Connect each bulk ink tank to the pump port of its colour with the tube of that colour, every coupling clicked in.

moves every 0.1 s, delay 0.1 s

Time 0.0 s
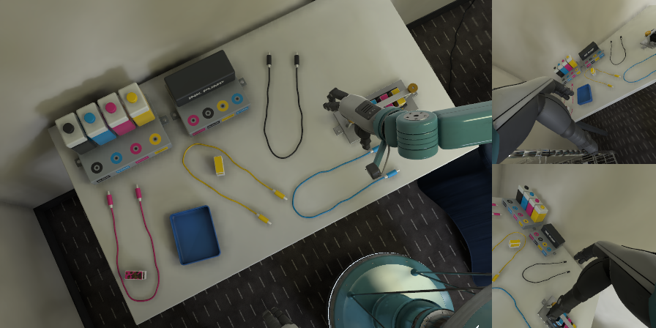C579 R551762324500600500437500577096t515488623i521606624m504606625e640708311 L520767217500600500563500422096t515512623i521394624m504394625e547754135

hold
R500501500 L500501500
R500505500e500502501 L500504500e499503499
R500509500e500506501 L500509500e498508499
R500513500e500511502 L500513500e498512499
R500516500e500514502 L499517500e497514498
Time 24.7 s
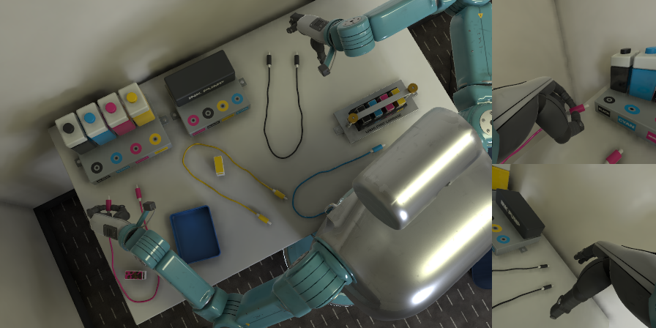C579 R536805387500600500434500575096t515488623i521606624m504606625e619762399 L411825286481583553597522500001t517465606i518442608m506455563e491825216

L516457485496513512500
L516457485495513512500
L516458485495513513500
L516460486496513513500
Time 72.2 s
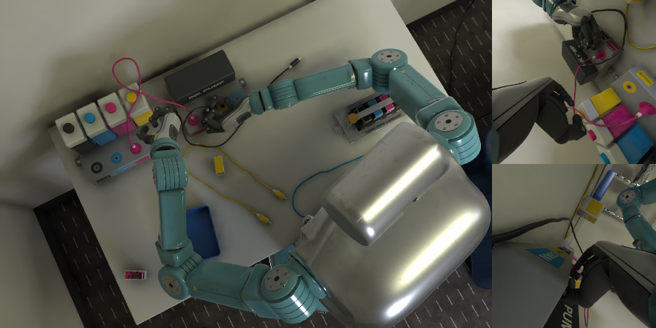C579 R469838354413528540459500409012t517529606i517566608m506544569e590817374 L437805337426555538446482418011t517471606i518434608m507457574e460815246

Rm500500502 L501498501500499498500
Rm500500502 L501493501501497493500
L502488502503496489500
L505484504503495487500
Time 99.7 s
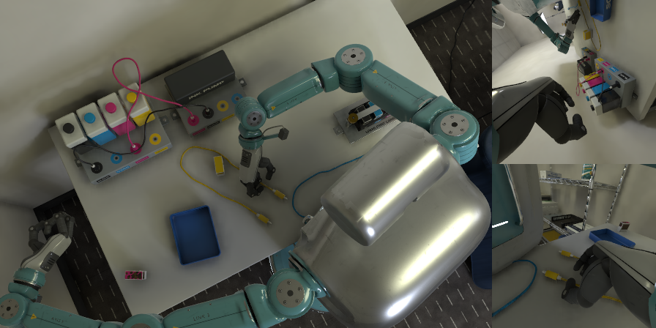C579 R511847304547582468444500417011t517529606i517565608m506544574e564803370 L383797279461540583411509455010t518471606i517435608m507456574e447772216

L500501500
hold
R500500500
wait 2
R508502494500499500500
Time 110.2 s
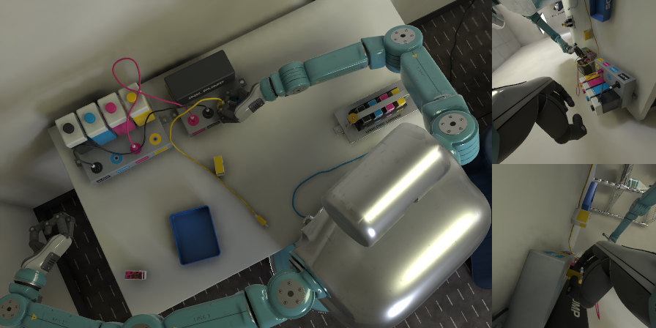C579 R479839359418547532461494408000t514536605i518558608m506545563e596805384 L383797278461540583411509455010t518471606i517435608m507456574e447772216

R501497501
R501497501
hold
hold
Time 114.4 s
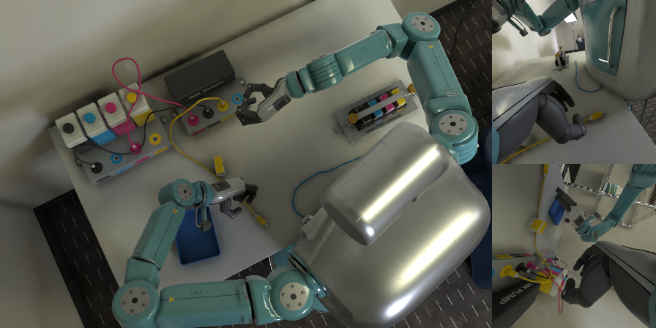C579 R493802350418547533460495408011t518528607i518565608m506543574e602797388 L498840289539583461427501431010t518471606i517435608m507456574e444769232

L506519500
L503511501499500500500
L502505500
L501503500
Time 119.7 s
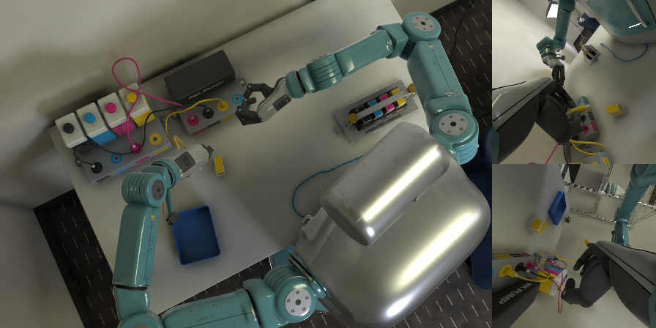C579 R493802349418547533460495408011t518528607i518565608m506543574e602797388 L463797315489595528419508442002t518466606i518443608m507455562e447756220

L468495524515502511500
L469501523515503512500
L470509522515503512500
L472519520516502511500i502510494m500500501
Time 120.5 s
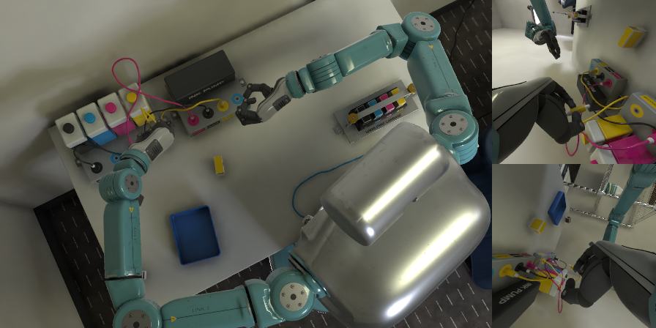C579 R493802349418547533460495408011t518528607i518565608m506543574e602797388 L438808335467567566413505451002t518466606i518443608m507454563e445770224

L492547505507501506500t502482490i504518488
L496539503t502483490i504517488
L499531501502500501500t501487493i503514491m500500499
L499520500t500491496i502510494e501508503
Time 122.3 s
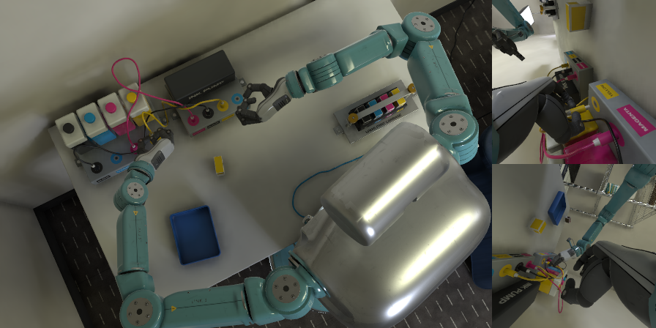C579 R493802349418547533460495408011t518528607i518565608m506543574e602797388 L435833337461556573412500453002t518466606i518443608m507454562e446782226

L500505501
L500503500
L500503499
L500503498
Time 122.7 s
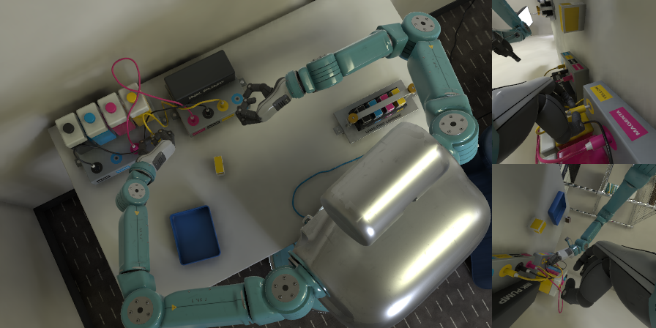C579 R493802349418547533460495408011t518528607i518565608m506543574e602797388 L435835337461556573412500453002t518466606i518443608m507454562e446783226

hold
L500504500t501490494i502511493m500500501
L500506500t502488494i503513492
L500505500t502486493i503515491
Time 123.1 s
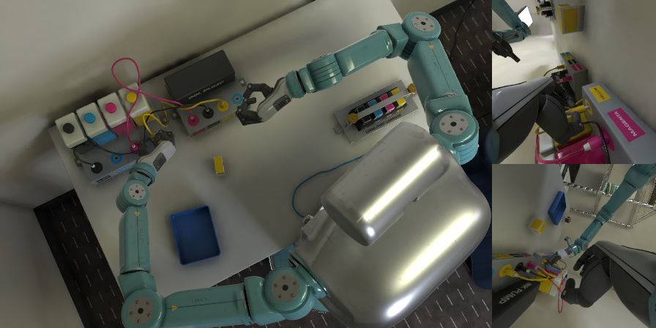C579 R493802349418547533460495408011t518528607i518565608m506543574e602797388 L435836336461556573412500453002t517466606i518443608m507454562e446784226

Lt502484491i504517489
Lt502482490i504518488
Lt502481489i504519487
Lt503481489
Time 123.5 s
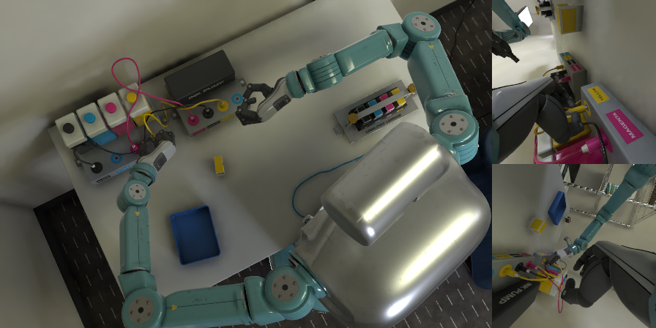C579 R493802349418547533460495408011t518528607i518565608m506543574e602797388 L435836336461556573412500453002t517466606i518443608m507454563e446784226

hold
hold
hold
hold
L499505500500500499500t503479487i505521484
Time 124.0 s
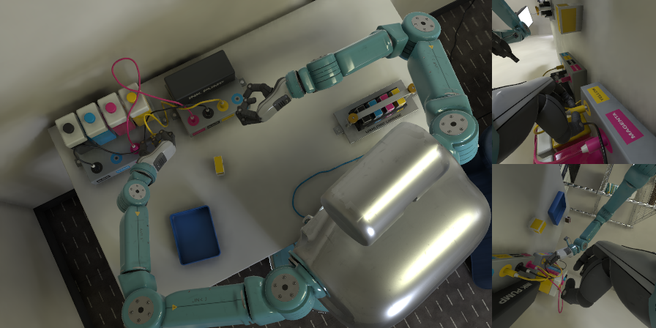C579 R493802349418547533460495408011t518528607i518565608m506543574e602797388 L435836337461556573412500453002t517466606i519443608m507454563e446784226

L499508499t504475483i506524480
L500511499500500498500
L500514499t505474482i506525479
L500515499500500499500
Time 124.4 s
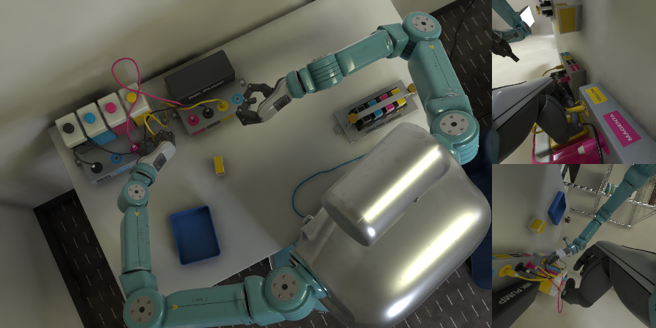C579 R494802349418547533460495408011t518528607i518565608m506543574e602797388 L435838337462556573412502453001t515465606i518443608m507454563e446786226

L501515498500500499500
L501513498
hold
hold
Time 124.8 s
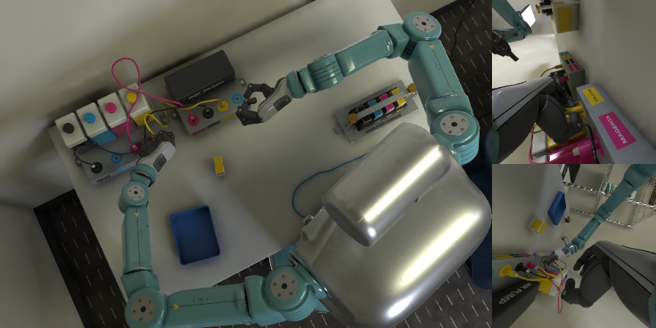C579 R494802349418547533460495408011t518528607i518565608m506543574e602797388 L435839337462555574412503452001t515465606i518442608m507454563e447788226

L501508498
L501503498
L501500498
L501498498
L501497498
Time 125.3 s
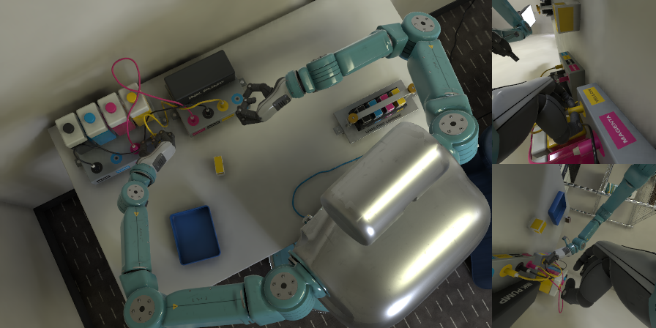C579 R493802350418547533460495408011t518528607i518565608m506543574e602797388 L435839337462556573412503452001t516465606i518443608m507454563e446787226

hold
hold
L500500500
hold
hold
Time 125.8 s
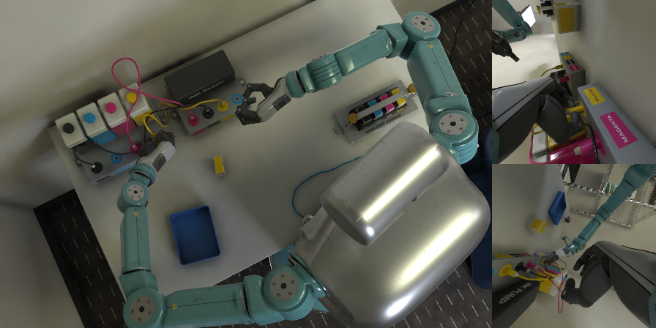C579 R493802349418547533460495408011t518528607i518565608m506543574e602797388 L435838337462556573412503452001t516465606i519443609m507454563e447787226

hold
R502496500499499495500 Lt503483490i504517489
R504491500499497489500 Lt500497499i500503499
R508487498499496486500 Lt500501500i500499500
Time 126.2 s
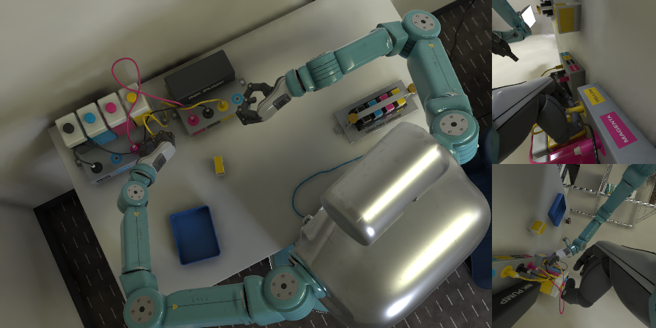C579 R494800349421553531462497408011t518528607i518565608m506543574e600793390 L435838337462556573412503453001t516465606i518443609m507454563e446787226

R512487497498496485500 Lt500502500i500498500
R517487495498495484500 L500500500t500502500i500498500
R522488494499494483500 Lt500503500i500498500
R525489493499494482500 Lt500507500i499493499m500501503
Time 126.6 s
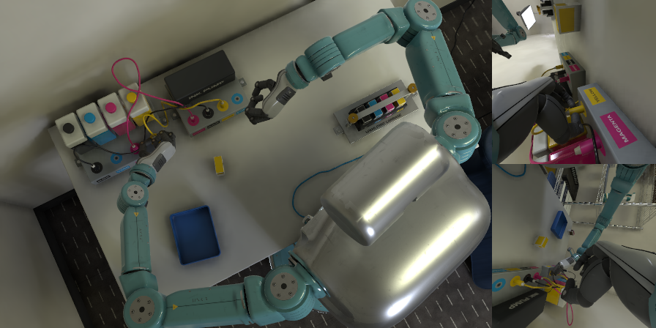C579 R502795347434571524469503405011t518528607i518565608m506543574e597782392 L435838337462556573412503452006t516468607i518440609m507454563e446786226

R527491492499494482500 Lt501506500i499494499m500502507
R529494491500494482500 Lt501502500i499496499m500502507
R531497491500494483500 Lm500501507
R532500491500493483500 Lt501498500m500500505
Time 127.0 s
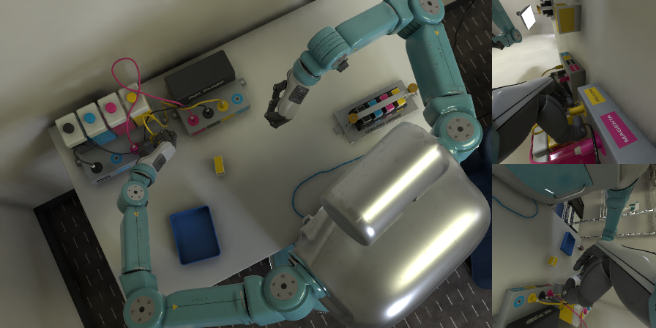C579 R515793343452586518479509403011t518528607i518565608m506543574e596775393 L435838337462556573412503452012t517472607i517434608m507457570e446786226

R532503491500493482500 L501500499
R533507490500493482500 L503499495m500500502
R534510490501493483500 L505496490i500501500
R534513490501492483500 L508492485
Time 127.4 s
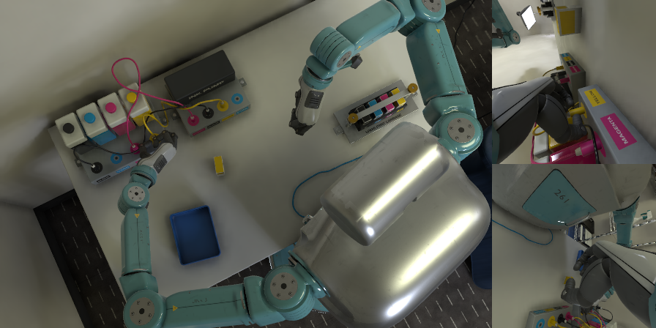C579 R530796338474595515493513401011t518528607i518565608m506543574e595772393 L436838334462556573412503452010t517471607i517434608m507457574e447786224

R534516490501492483500 L509487483501500500500
R534520489501492483500 L508477486504499500500
R534523489501492483500 L507468492507498501500
R534526489501491483500 L506460498509497501500
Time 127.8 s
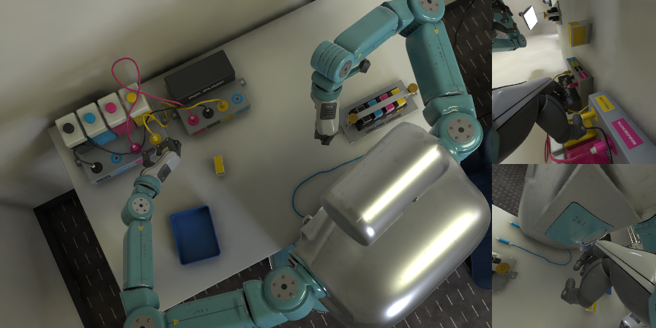C579 R546804334496599514508515401011t518528607i518565608m506543574e595774392 L439828329460552576413505451010t517471606i517435608m507457574e448781215

R533529490502491483500 L506456502510497501500
R532531490502491484500 L506453505510497502500
R531533490501491484500 L505451507510496502500
R530535490501491484500 L505450509510496501500
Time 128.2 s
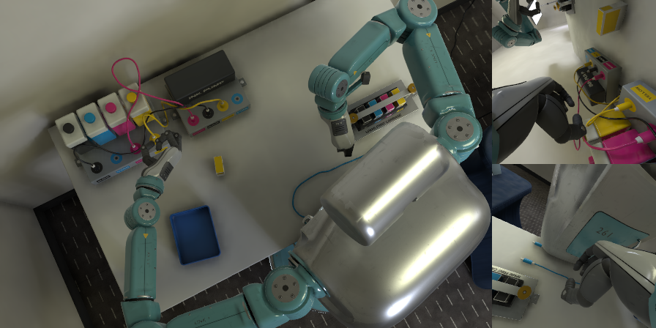C579 R561818329518597517525513404011t518528607i518565608m506543574e593781391 L442808331455540580416510447010t517471606i517435608m507457574e449776211

R528536490502491484500 L505450510509497501500
R525534491502491486500 L504450512509497501500
R516523495501495491500 L504453512509497501500
R506509498500498496500 L503471507506498501500
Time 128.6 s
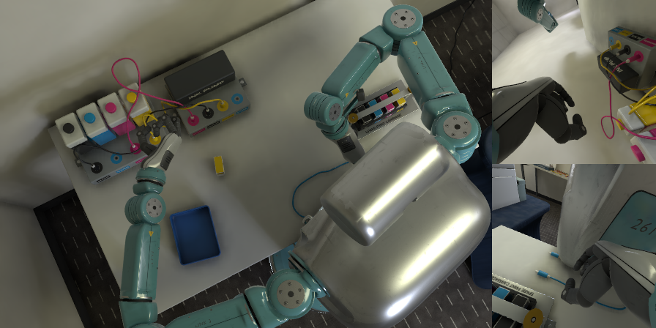C579 R572831326534591522538508408011t518528607i518565608m506543574e590791388 L443786335451528582418517445010t517471606i517435608m507457574e448768212

L501489502
L500499500
hold
B499500499
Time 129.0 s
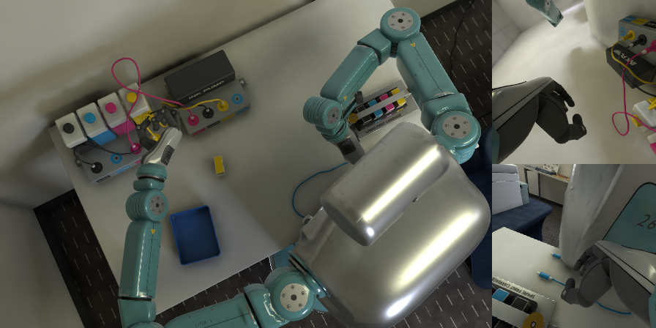C579 R572831326535591522539508408011t518528607i518565608m506543574e590791388 L443783336450526582418517445010t517471606i517435608m507457574e448766212

B490502492
B476504479
B464506469
B461507467
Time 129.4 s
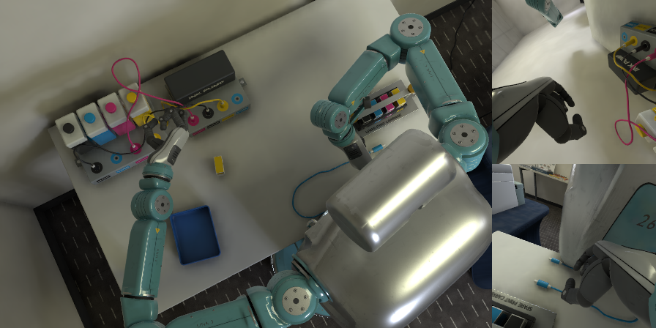C579 R580831318537591520533508406011t518528607i518565608m506543574e602791380 L453783336455526585415517450010t517471606i517435608m507457574e450766212

B468506473
B484503486
hold
hold
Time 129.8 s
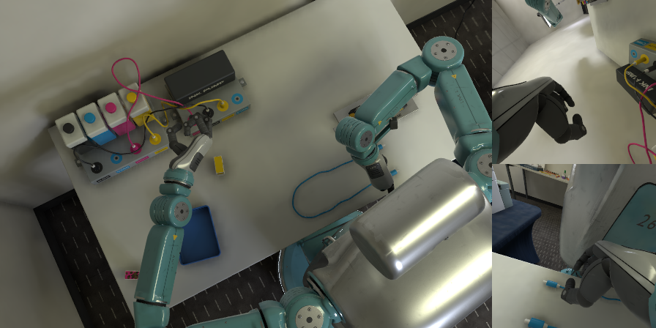C579 R588831310537591519529508404011t518528607i518565608m506543574e612791370 L461783334459526587413517454010t517471606i517435608m507457574e453766210

hold
hold
hold
hold
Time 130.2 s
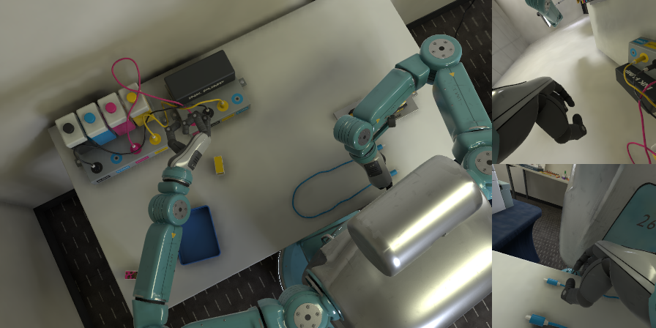C579 R588831311537591519529508405011t518528607i518565608m506543574e612791371 L461783334459526587413517454010t517471606i517435608m507457574e452766211

hold
hold
R498500504500497497500
R494502509500494494500
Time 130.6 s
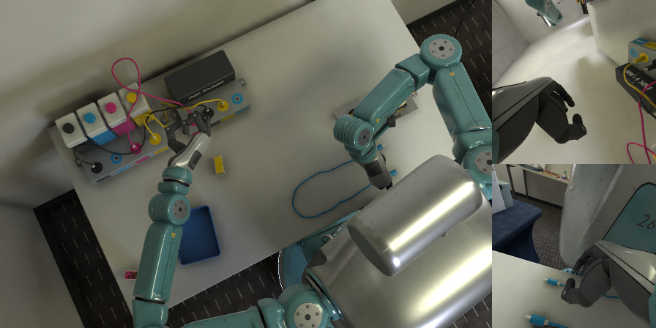C579 R587831311539590519530507405011t518528607i518565608m506543574e611791371 L461783334459526587413517454010t517471606i517435608m507457574e452766211

R490509514500492493500e484500497
R488517517501491493500e482494498
R488523519501491493500e479489497
R488525518500492493500e480493495
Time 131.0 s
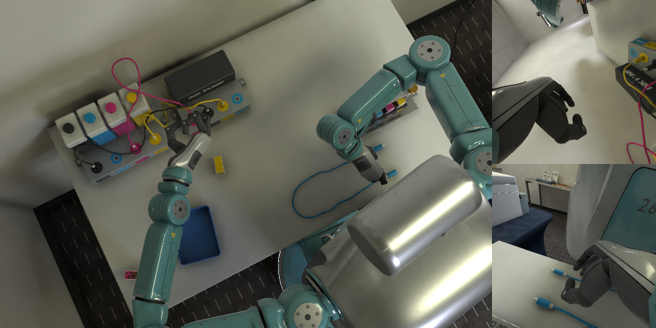C579 R583837318546586525542503410011t518528607i518565608m506543574e603789369 L461783334459526587413517454010t517471606i517435608m507457574e452766211

R491524513500493495500e482498495
R494520508501495496500e484498495
R497513505501497498500e490499497
R498507503500498499500e495500498
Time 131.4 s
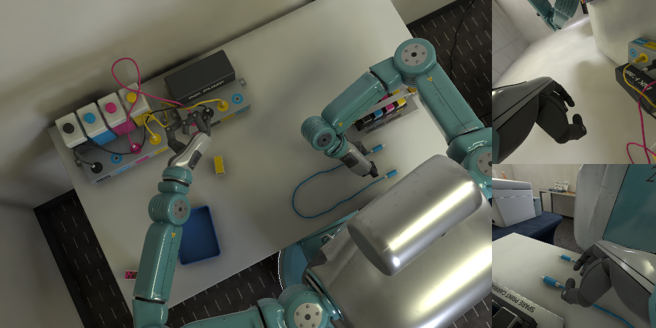C579 R580846323549582529549501413011t518528607i518565608m506543574e597788368 L461783334459526587413517454010t517471606i517435608m507457574e452766211

R499504501
R499502501
R500501500
hold
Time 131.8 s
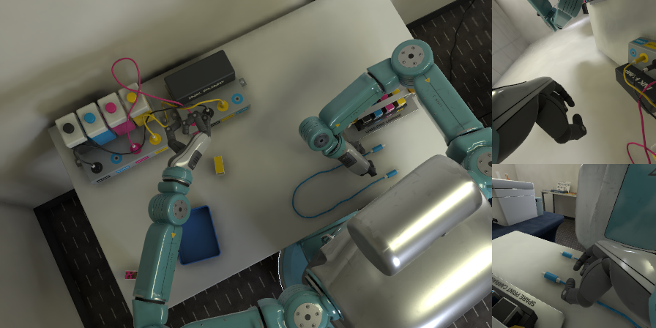C579 R580847323549582529550500414011t518528607i518565608m506543574e596789367 L461783334459526587413517454010t517471606i517435608m507457574e452766211

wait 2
R508502505
R515505510500501499500
R518508511500502499500
R516510510
